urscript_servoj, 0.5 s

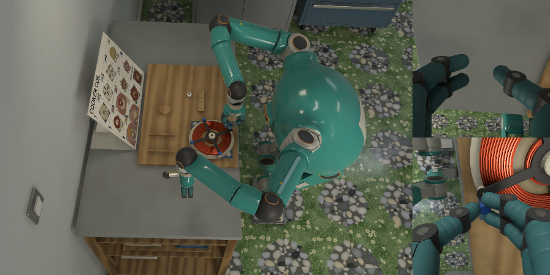R joints 126 36 -80 122 100 -81 108, 315 34 83, -1 0 -100, 100 7 -1, 1, tips 0 -9 146, 12 8 146, -12 10 147. L joints 132 97 -100 106 -72 87 -49, 471 369 145, -1 0 -100, 12 -99 0, 26, tips 0 22 145, 12 -21 146, -12 -21 146. Torso joints 382. Base. Camera 410 985 1552, 0 -51 -86, -100 -8 4
servoj([2.2039, 0.6305, -1.4039, 2.1305, 1.7473, -1.4112, 1.8886]) # right
rq_move(253) # right
set_thumb([0.000, -0.009, 0.146]) # right
set_index([0.012, 0.008, 0.146]) # right
set_middle([-0.012, 0.010, 0.147]) # right
servoj([2.3076, 1.6898, -1.7449, 1.8565, -1.2610, 1.5146, -0.8469]) # left
rq_move(203) # left
set_thumb([0.000, 0.022, 0.145]) # left
set_index([0.012, -0.021, 0.146]) # left
set_middle([-0.012, -0.021, 0.146]) # left
set_torso([0.382])
set_base([0.000, 0.000, 0.0000])

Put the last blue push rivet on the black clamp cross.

servoj([2.1960, 0.6147, -1.4090, 2.1322, 1.7295, -1.3989, 1.9047]) # right
rq_move(255) # right
set_thumb([0.000, -0.002, 0.143]) # right
set_index([0.012, 0.006, 0.145]) # right
set_middle([-0.012, 0.003, 0.144]) # right
servoj([2.3076, 1.6899, -1.7447, 1.8559, -1.2602, 1.5147, -0.8475]) # left
rq_move(204) # left
set_base([0.000, 0.000, 0.0001])
